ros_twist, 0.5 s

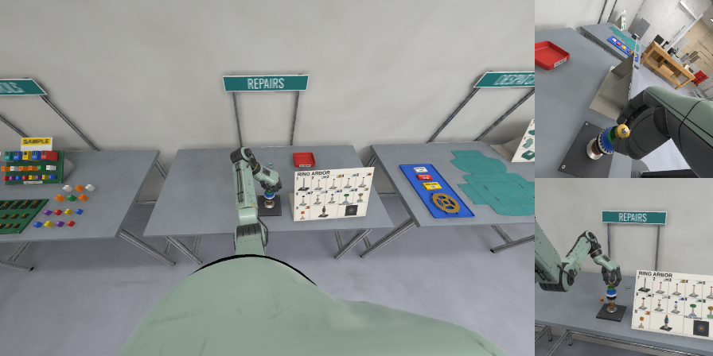R 625 -206 194, 1 0 -100, -42 -91 0, 26, tips 20 34 149, 31 78 150, 8 79 150, -14 48 79. Base. Head -18 51. Camera 103 -23 954, 60 -20 -78, -31 -95 0

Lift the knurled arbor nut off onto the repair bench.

twist: {linear: {x: 0.000, y: -0.001, z: 0.000}, angular: {x: 0.00, y: 0.00, z: -0.04}}
gripper: {position: 0.008}
thumb: {thumb_x: 0.000, thumb_y: 0.013, thumb_z: -0.003}
index: {index_x: -0.001, index_y: -0.008, index_z: 0.000}
middle: {middle_x: 0.000, middle_y: -0.009, middle_z: -0.001}
ring: {ring_x: 0.000, ring_y: 0.000, ring_z: -0.002}
cmd_vel: {linear: {x: 0.000, y: 0.000}, angular: {z: 0.000}}
head: {pan: 0.00, tilt: 0.00}
